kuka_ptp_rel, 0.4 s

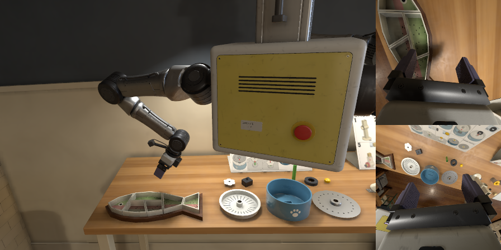R joints 99 10 -85 85 -80 94 24, 516 49 488, -1 7 -100, 79 -61 -5, 94. L joints -38 90 -32 138 20 -82 -9, 127 475 152, -4 51 -86, 100 10 1, 88. Torso joints 556. Base. Camera -614 -76 690, 82 46 -35, 47 -88 -6

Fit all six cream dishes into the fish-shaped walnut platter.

R: PTP_REL {A1 0.00, A2 -0.03, A3 0.00, A4 -0.06, A5 -0.01, A6 -0.01, A7 -0.03}
L: PTP_REL {A1 0.05, A2 0.19, A3 -0.03, A4 -0.11, A5 0.10, A6 0.22, A7 0.04}
L: GRIP(94.0)
